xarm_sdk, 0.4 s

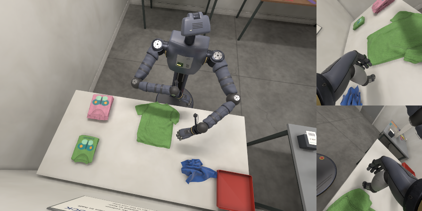R 342 83 172, 0 0 -100, -21 98 0, 40, tips 15 20 124, 21 74 126, 4 74 125, -12 74 121, -28 77 110. L 618 127 151, 0 0 -100, -38 93 0, 28, tips 15 -25 124, 21 -69 125, 4 -69 125, -12 -69 122, -28 -71 109. Base. Camera 937 9 1298, -40 -11 -91, -26 96 1
right.set_servo_cartesian([341.7, 83.0, 172.3, -179.9, 0.0, -167.9])
right.set_gripper_position(351)
right.move_thumb(15.3, 19.5, 124.2)
right.move_index(21.1, 74.0, 125.6)
right.move_middle(3.7, 74.3, 125.4)
right.move_ring(-12.3, 74.2, 121.3)
right.move_little(-27.8, 76.5, 109.5)
left.set_servo_cartesian([618.5, 127.3, 151.0, 180.0, 0.1, -157.8])
left.set_gripper_position(251)
left.move_thumb(15.0, -25.2, 124.2)
left.move_index(20.8, -68.6, 125.1)
left.move_middle(3.9, -68.6, 125.4)
left.move_ring(-12.4, -69.0, 121.9)
left.move_little(-28.0, -70.9, 109.3)
base.move(0.0, 0.0, 0.0)

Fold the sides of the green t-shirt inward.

right.set_servo_cartesian([342.2, 81.9, 172.0, -180.0, -0.1, -167.9])
right.set_gripper_position(354)
right.move_thumb(15.5, 19.3, 124.2)
right.move_index(21.1, 74.5, 125.5)
right.move_middle(3.8, 74.4, 125.4)
right.move_ring(-12.3, 74.3, 121.3)
right.move_little(-27.8, 76.7, 109.5)
left.set_servo_cartesian([618.4, 126.9, 151.1, 179.8, 0.1, -157.8])
left.set_gripper_position(253)
left.move_thumb(14.6, -25.5, 124.2)
left.move_index(20.8, -67.9, 125.0)
left.move_middle(3.9, -68.6, 125.3)
left.move_ring(-12.4, -68.6, 121.8)
left.move_little(-28.0, -70.3, 109.3)
base.move(71.4, -3.8, -6.5)
